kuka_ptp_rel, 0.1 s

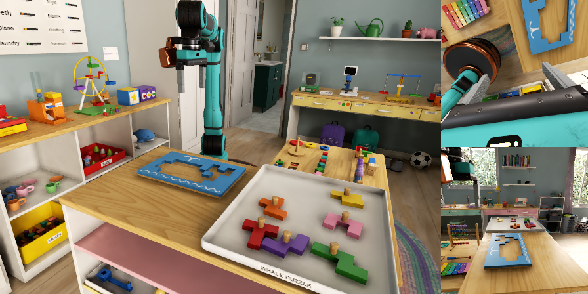R joints -115 3 85 -1 93 115, -180 563 241, 0 0 -100, 0 100 0, 110. Base. Camera -746 1352 400, 46 -81 -37, -86 -50 2

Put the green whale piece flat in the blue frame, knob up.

PTP_REL {A1 -0.07, A2 0.03, A3 -0.04, A4 -0.03, A5 0.02, A6 0.06}
SET_base({forward -1.0, left 26.6, turn_left 1.69})
